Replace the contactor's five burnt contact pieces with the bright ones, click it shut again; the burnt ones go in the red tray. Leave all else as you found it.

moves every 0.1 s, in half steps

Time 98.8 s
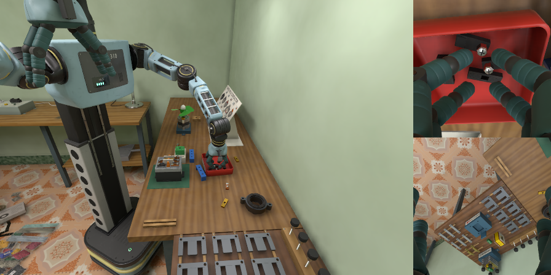C528 R432520350500600500558500581111t519434631i519566631m481566632r481434631e365500336 L513637435499598520400500492016t519516632i519484631m481485631r481515631e475546479

L496476512500496500500
L491472528498488499500
L480474560497470500500
L464478593494444498500
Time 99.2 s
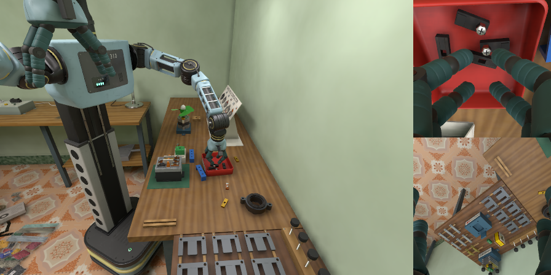C528 R432520349500600500558500581111t519434631i519566631m481566632r481434631e365500336 L511632440498598519401501483016t519516632i519484631m481485631r481515631e479541486

L445484619491418498500
L426490630490400497500e518452655
L410492628488390496500e500460658
L400494618489388494500e481480661
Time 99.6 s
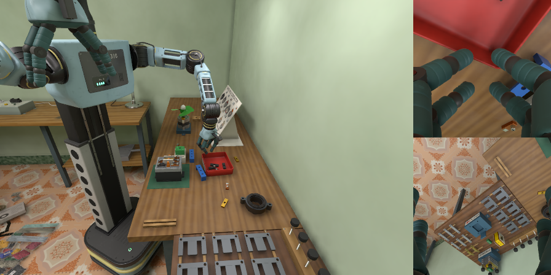C528 R432519350500600500558500581111t519434631i519566631m481566632r481434631e365500336 L501631458493599511420502440016t519516632i519484631m481485631r481515631e483533511

L390494605492386494500
L383496594493386492500e451512644
L373494584496386492500
L363496574497386490500
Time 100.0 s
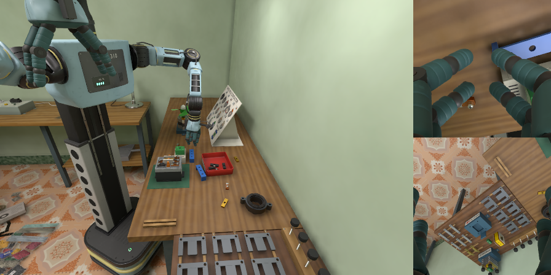C528 R432519350500600500558500581111t519434631i519566631m481566632r481434631e365500336 L480630476495600501482500402016t519516632i519484631m481485631r481515631e476533537

L361496560499392492500
L363502544499404492500e452526564
L387506527500426493500e467532537
L421514515501452496500e483530512
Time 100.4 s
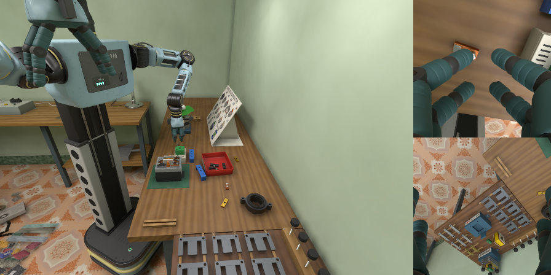C528 R432519350500600500558500581111t519434631i519566631m481566632r481434631e365500336 L461630483500600499530499405016t519516632i519484631m481485631r481515631e467536549

L454514508
L479510504502490501500
L492504501
hold
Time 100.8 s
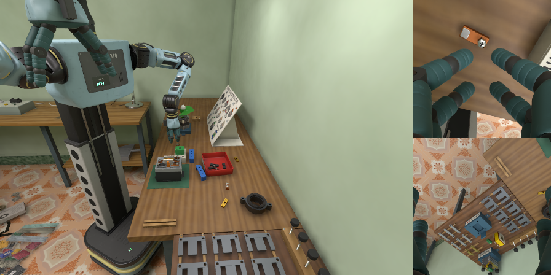C528 R432520350500600500558500581111t519434631i519566631m481566632r481434631e365500336 L455632484500600500540500409016t519516632i519484631m481485631r481515631e466539549

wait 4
L500500500
hold
hold
L497508500
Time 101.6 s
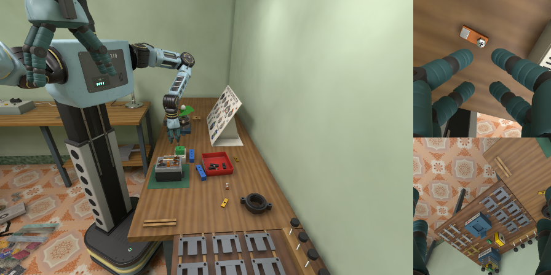C528 R432519350500600500558500581111t519434631i519566631m481566632r481434631e365500336 L455632484500600500540500408016t519516632i519484631m481485631r481515631e466539549

L497518500
L499530502497500500500
L500536500
L499536502
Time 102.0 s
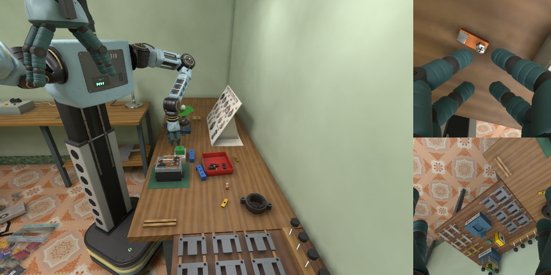C528 R432519350500600500558500581111t519434631i519566631m481566632r481434631e365500336 L455637484500600499540499408016t519516632i519484631m481485631r481515631e467541548

L499530502
L499522502
L499514502
hold
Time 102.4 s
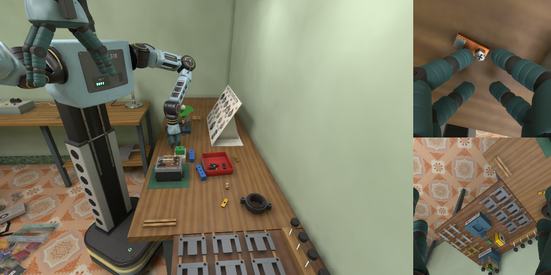C528 R432519350500600500558500581111t519434631i519566631m481566632r481434631e365500336 L455641484500600499540499408016t519516632i519484631m481485631r481515631e468543546

hold
hold
Lt500494500i500504501m500504501r500494500
hold
Lt500493499i500504500m500504500r500494499
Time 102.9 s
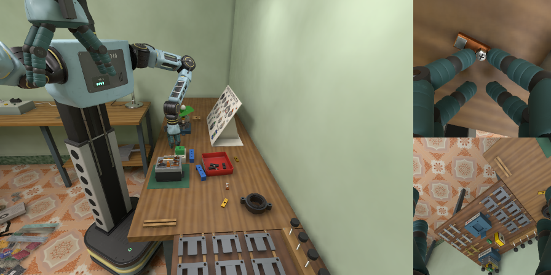C528 R432519350500600500558500581111t519434631i519566631m481566632r481434631e365500336 L455641484500600499540499408009t519512632i519486631m481487631r481512631e468543546

Lt500493500i500505500m500506500r500494500
Lt500499500i500501500m500506500r500495500
Lt500499499m500505500r500495500
Lt500495498i500503499m500502499r500498499
Lt500492497i500508497m500506497r500494497
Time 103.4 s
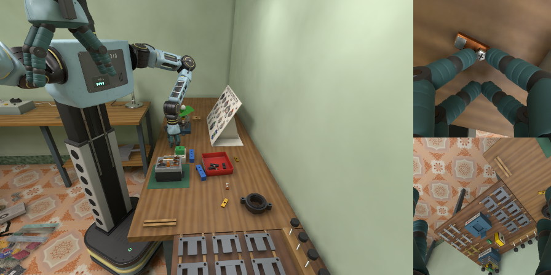C528 R432519350500600500558500581111t519434631i519566631m481566632r481434631e365500336 L455641484500600499540499408007t519510632i519487632m481492631r481506631e468543546

Lt500489496i500512495m500509495r500491495
Lt500490496
L499500502
L499498502
L499494502
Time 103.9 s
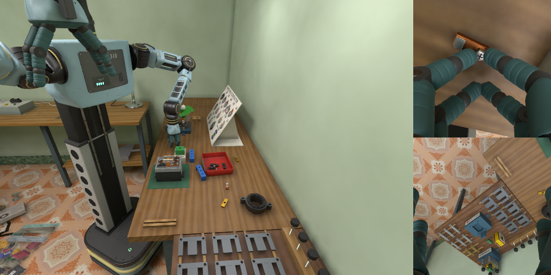C528 R432519350500600500558500581111t519434631i519566631m481566632r481434631e365500336 L455641484500600499540499408005t519508632i519487631m481493630r481505630e468543546

L499486502
L499476502
L499464502
L500460500
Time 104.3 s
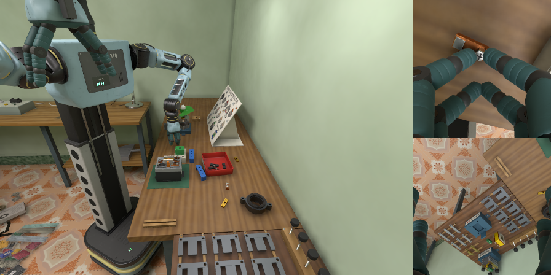C528 R432519350500600500558500581111t519434631i519566631m481566632r481434631e365500336 L455637484500600499540499408005t519508632i519487631m481493630r481505630e467541548

L497462500
L497472500
hold
hold
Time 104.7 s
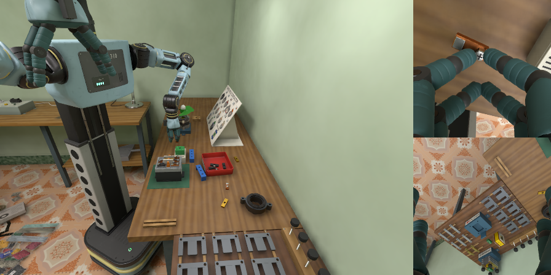C528 R432519350500600500558500581111t519434631i519566631m481566632r481434631e365500336 L455632484500600499540499408005t519508632i519487631m481493630r481505630e466539550

L499498502
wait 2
L498488493500502500500
L496476482501508498500
L489464454498530496500e531494463
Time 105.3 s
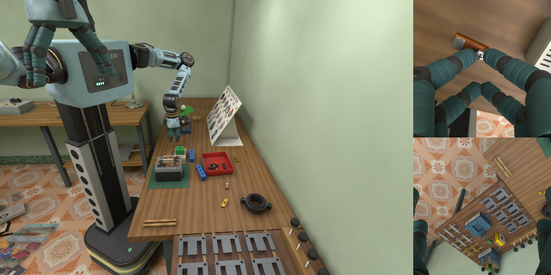C528 R432519350500600500558500581111t519434631i519566631m481566632r481434631e365500336 L455630483500600499539499408005t519508632i519487631m481493630r481505630e466539549

L484456428495556494500e544496438
L480454404490582493500e555492421
L479454391488598493500e555490408
L478456390486608495500t500492497e550484405
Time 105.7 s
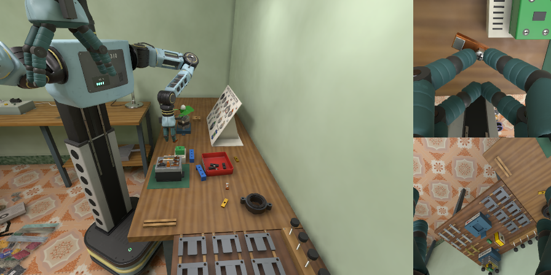C528 R432519350500600500558500581111t519434631i519566631m481566632r481434631e365500336 L453624471503600496508496400005t519508632i519487631m481493630r481505630e474538538

L477458392484610495500e542478409
L479456391484612498500
L479456391482608501500
L480460394485600504500
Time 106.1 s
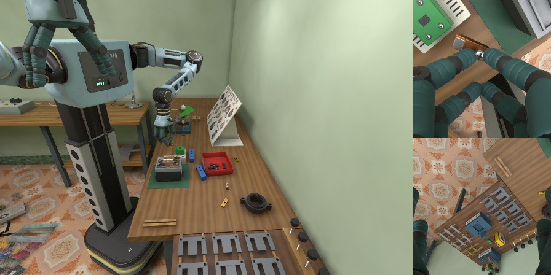C528 R432519350500600500558500581111t519434631i519566631m481566632r481434631e365500336 L449616450498599486440487421005t519508632i519487631m481493630r481505630e481534522

L481468403486584505500
L485484424490558503500
L490498450493534502500
L494504475
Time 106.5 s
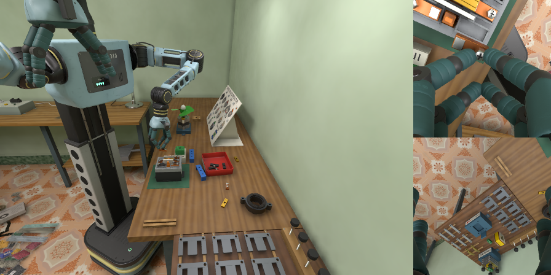C528 R432520349500600500558500581111t519434631i519566631m481566632r481434631e365500336 L446613435489598483415482451005t519508632i519487631m481493630r481505630e483532510

L498504493
hold
hold
hold
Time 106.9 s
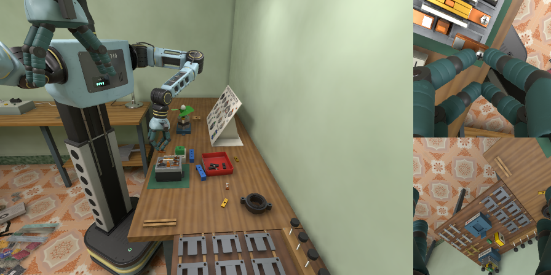C528 R432519350500600500558500581111t519434631i519566631m481566632r481434631e365500336 L446613434488598482414481453005t519508632i519487631m481493630r481505630e483533509

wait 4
L499500504
hold
hold
hold
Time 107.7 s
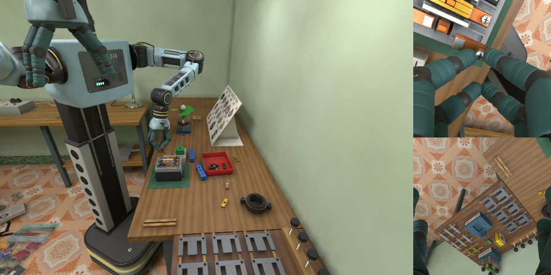C528 R432519350500600500558500581111t519434631i519566631m481566632r481434631e365500336 L446613434488598482414481453005t519508632i519487631m481493630r481505630e483533509

L499506502497502500500
L499514502
L500522503496502502500
L500526503
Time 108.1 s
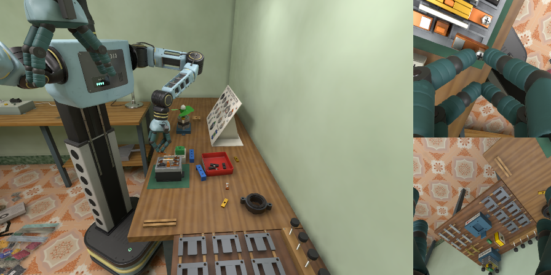C528 R432519350500600500558500581111t519434631i519566631m481566632r481434631e365500336 L446615434488597481413480454005t519508632i519487631m481493630r481505630e483534509

L500524503
L499520502
L497514500
L498510499
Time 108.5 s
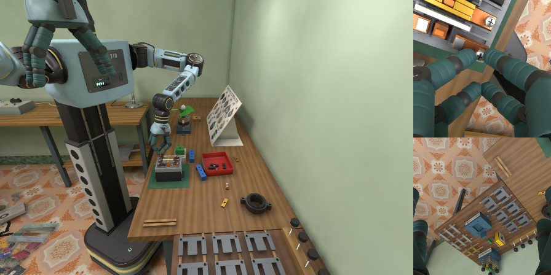C528 R432519350500600500558500581111t519434631i519566631m481566632r481434631e365500336 L446619434487597481413479455005t519508632i519487631m481493630r481505630e482536509

L498510499
L498510499
L499508502
L500504503
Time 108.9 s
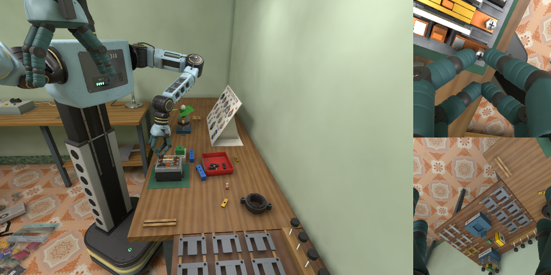C528 R432520350500600500558500581111t519434631i519566631m481566632r481434631e365500336 L446621434487597481413480454005t519508632i519487631m481493630r481505630e482537508

L503500502503500500500
L502498501508500499500
L501496498517500498500
L498498496522500497500
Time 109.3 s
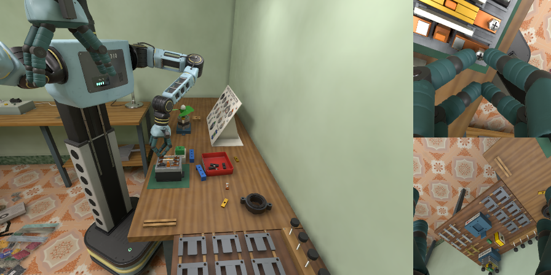C528 R432519350500600500558500581111t519434631i519566631m481566632r481434631e365500336 L447621434488598486413483453005t519508632i519487631m481493630r481505630e482537506

L498500493524500491500e499490439
L495502494521500486500
L494506498515500481500
L493506500507500480500
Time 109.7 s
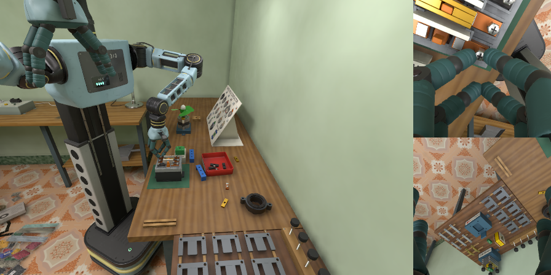C528 R432520349500600500558500581111t519434631i519566631m481566632r481434631e365500336 L446622433496600498412495452005t519508632i519487631m481493630r481505630e482535497

L494506501504500485500
hold
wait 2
Lt500494498i500510496m500506497r500494497
Lt500498499i500503499m500502499r500498499
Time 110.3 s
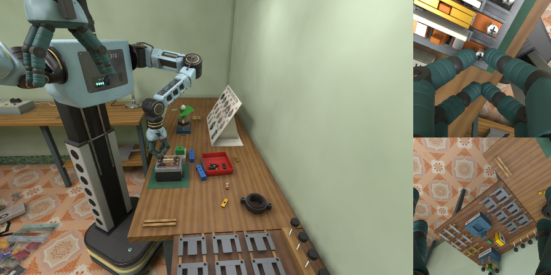C528 R432520350500600500558500581111t519434631i519566631m481566632r481434631e365500336 L446622433500600499412500452007t519509632i519486631m481492631r481506631e481535493

Lt500501500i500499500m500499500r500501500
Lt500503500i500497500m500497500r500503500
Lt500505500i500495500m500495500r500505500
Lt500508499i500493499m500494500r500508500
Lt500505499m500495500
Lt500502499m500496500
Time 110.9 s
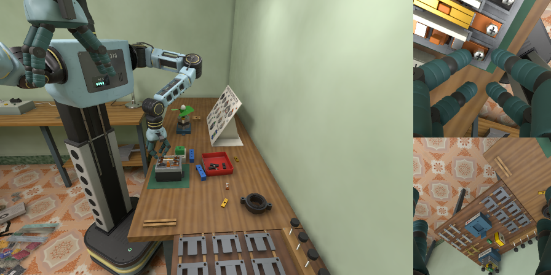C528 R432520350500600500558500581111t519434631i519566631m481566632r481434631e365500336 L446622433500600499412500452018t519516631i519482630m481487631r481513631e481535493

Li500495501
L499496504r500502500
L499492504
L500486503i500495501
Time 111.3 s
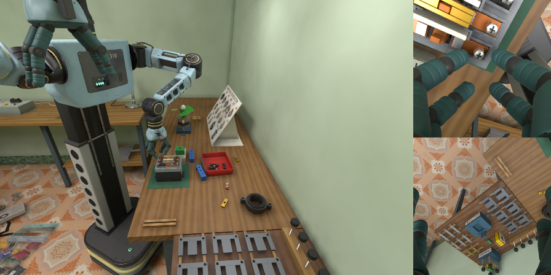C528 R432520350500600500558500581111t519434631i519566631m481566632r481434631e365500336 L446622433501600499412500452021t519516631i519479631m481485631r481515631e481535493

L499480502500498500500i500501500
L490472497500490500500i500506500
L480470490500478500500i500507500
L467474480500454500500
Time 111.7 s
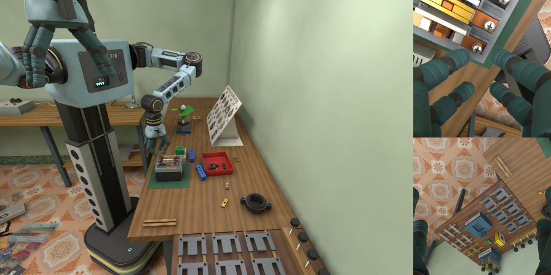C528 R432520350500600500558500581111t519434631i519566631m481566632r481434631e365500336 L445618432501600499415500448018t519516631i519482631m481485631r481516631e481534493

L461480473499434502500e491506463
L459484469499412502500
L460486467499398502500
L465488466500390500500
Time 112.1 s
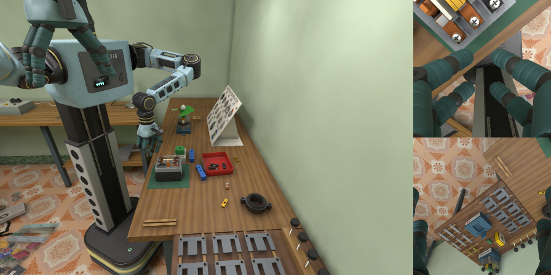C528 R432520349500600500558500581111t519434631i519566631m481566632r481434631e365500336 L438615427501600499446499416016t519516631i519484631m481485631r481516631e480535487

L474490468500388500500
L487492470500386500500
L497492470499386502500
L509492472499386502500
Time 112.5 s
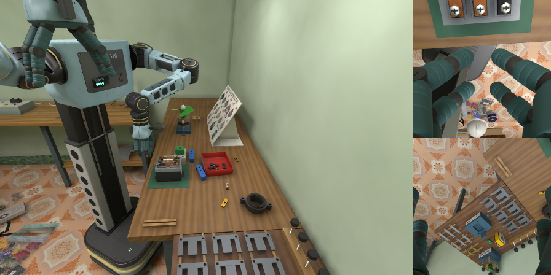C528 R432519350500600500558500581111t519434631i519566631m481566632r481434631e365500336 L435613421501600500509500400015t519516631i519484631m481485631r481516631e477540482

L519490472499386502500
L531490473499388502500
L539492472499390502500
L545496474500400500500
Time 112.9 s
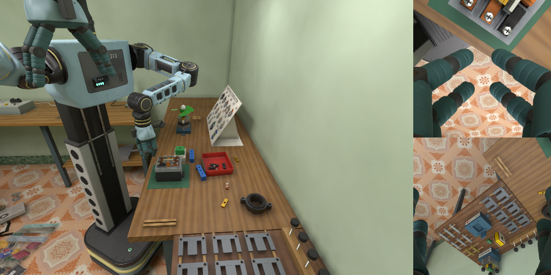C528 R432520350500600500558500581111t519434631i519566631m481566632r481434631e365500336 L439612417500600500561500421015t519516631i519484631m481485631r481516631e477543481

L545500477500416500500
L538506483498442499500
L528512489498464499500
L517512498
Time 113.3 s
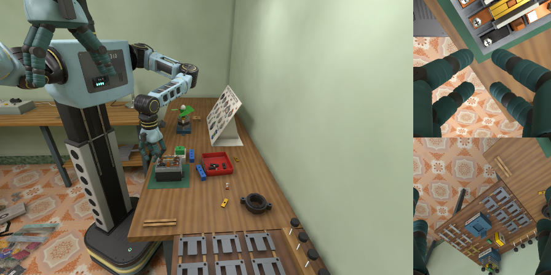C528 R432520350500600500558500581111t519434631i519566631m481566632r481434631e365500336 L447613412500600500591500459015t519516631i519484631m481485631r481516631e476545482

L507506500
hold
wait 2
L499508502
L499516502
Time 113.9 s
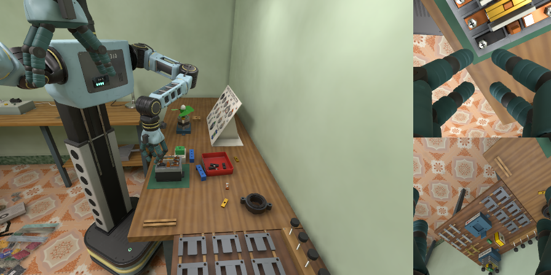C528 R432520350500600500558500581111t519434631i519566631m481566632r481434631e365500336 L448614412500600500592500461015t519516631i519484631m481485631r481516631e476545482

L499530502
L499536502500502500500
L497536500
L497530500
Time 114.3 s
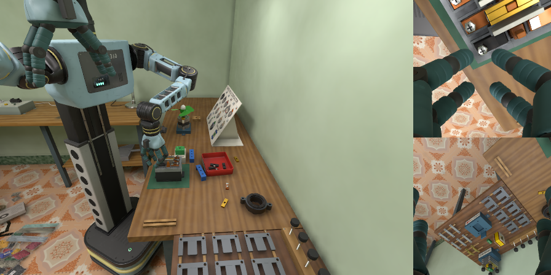C528 R432520350500600500558500581111t519434631i519566631m481566632r481434631e365500336 L448619412500600500592500461015t519516631i519484631m481485631r481516631e475548481

L499520502
L500514503
hold
hold
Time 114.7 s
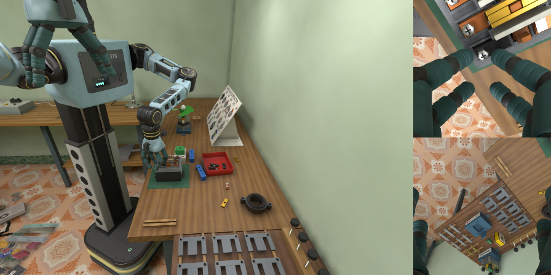C528 R432519350500600500558500581111t519434631i519566631m481566632r481434631e365500336 L448622411500600500592500460015t519515630i519484631m481485631r481516631e474549481

hold
Lt500497501i500505500m500504500r500496500
hold
Lt500496500i500505500r500496500
Lt500495500i500505500m500504500r500496500
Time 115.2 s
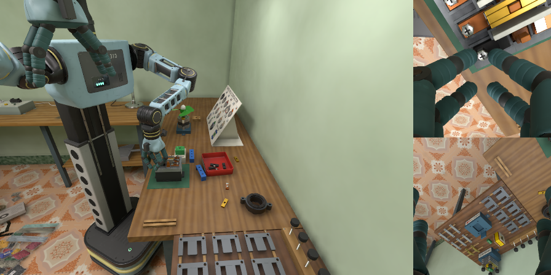C528 R432520350500600500558500581111t519434631i519566631m481566632r481434631e365500336 L448622411500600500592500460008t519513631i519488631m481488631r481512631e474549481

Lt499500500i500500499m500504501r500496501
Lr500496501
Li500500499m500504500r500495500
Lt500499500i500501500m500501500r500498500
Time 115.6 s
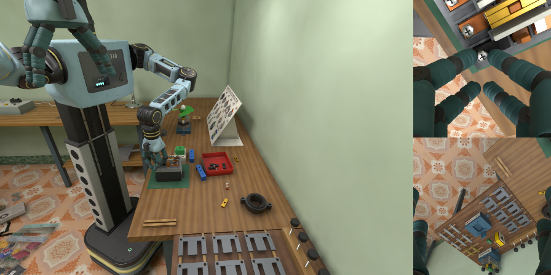C528 R432520350500600500558500581111t519434631i519566631m481566632r481434631e365500336 L448622412500600500592500460009t518512631i519488631m481492631r481507631e474549481

Lt500496498i500506498m500505497r500495497
Lt500493497i500511496m500509495r500491495
Li500510496
L498498503t500494498
L498494503m500507497r500493497
L498488503
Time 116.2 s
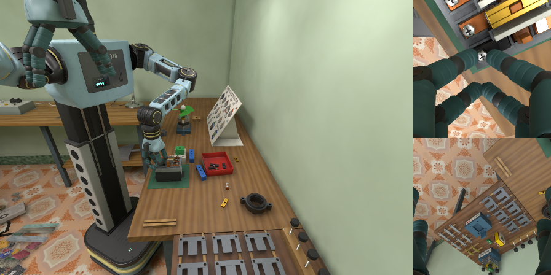C528 R432520350500600500558500581111t519434631i519566631m481566632r481434631e365500336 L448622412500600500592500460006t518511630i519489631m481494630r481506630e474549481

L499480502
L499470502
L499460502
L500460503
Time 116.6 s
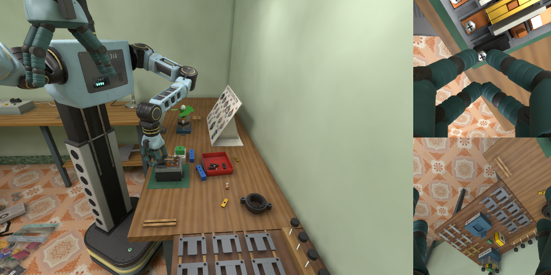C528 R432520350500600500558500581111t519434631i519566631m481566632r481434631e365500336 L448619411500600500592500460006t518511630i519489631m481494630r481506630e475547481

L500464503e506480499
L500478503e504482498
hold
L498496503
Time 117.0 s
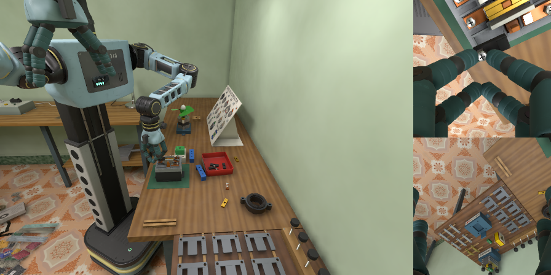C528 R432519350500600500558500581111t519434631i519566631m481566632r481434631e365500336 L448614411500600500592500460006t518511630i519489631m481494630r481506630e476544481

hold
hold
hold
L499490502
L499480502
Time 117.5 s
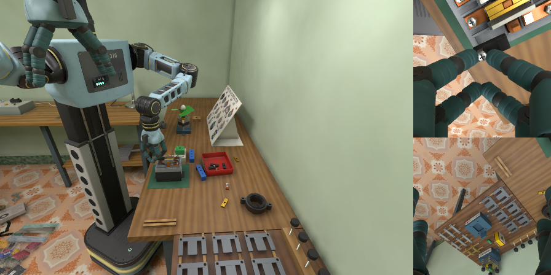C528 R432520350500600500558500581111t519434631i519566631m481566632r481434631e365500336 L448613412500600500592500460006t518511630i519489631m481494630r481506630e476544481

L499472502
L499470504
hold
L499488504
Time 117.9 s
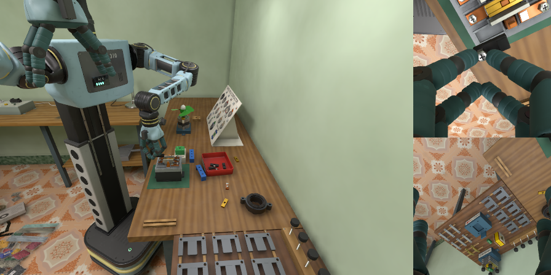C528 R432520350500600500558500581111t519434631i519566631m481566632r481434631e365500336 L448609411500600500592500460006t518511630i519489631m481494630r481506630e477542481

hold
hold
hold
B501499500
B506498500
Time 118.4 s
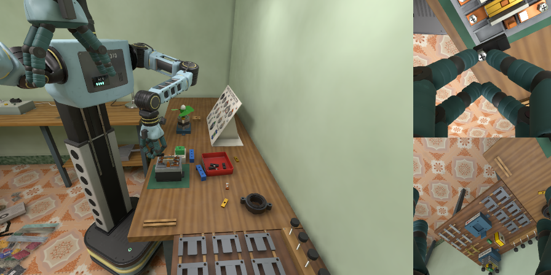C528 R432519350500600500558500581111t519434631i519566631m481566632r481434631e365500336 L448608412500600500592500460006t518511630i519489631m481494630r481506630e477542481

B517494500
B530490500
L505502496 B541486500
B547484500
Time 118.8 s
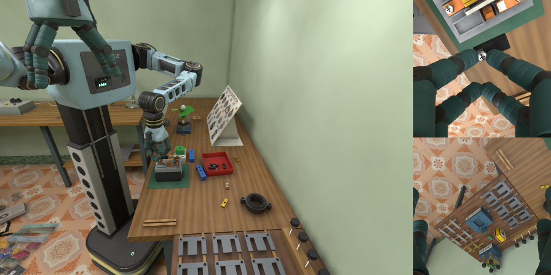C528 R439519343501600500558500581111t519434631i519566631m481566632r481434631e373500328 L455608405500600500592500460006t518511630i519489631m481494630r481506630e485542474

B550483500
B549484500
B544485500
B536488500
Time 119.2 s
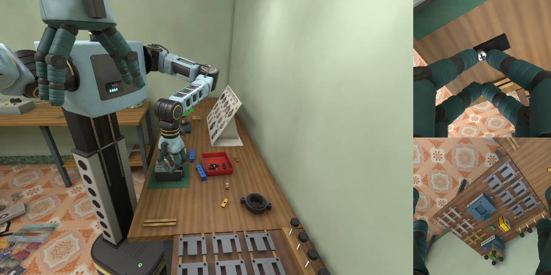C528 R454520328500600500558500581111t519434631i519566631m481566632r481434631e388500314 L469609390500600500592501460006t518511630i519489631m481494630r481506630e500542459

B525492500
B512496500
hold
hold
